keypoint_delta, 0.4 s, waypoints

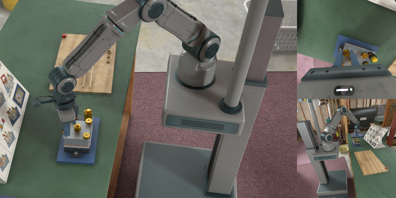R -190 1163 1072, 0 100 1, -37 -1 93, 22. Base. Camera 1286, 5 68 73, 100 -8 0

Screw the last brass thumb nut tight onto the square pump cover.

R500511500491500520508500479 B500500500
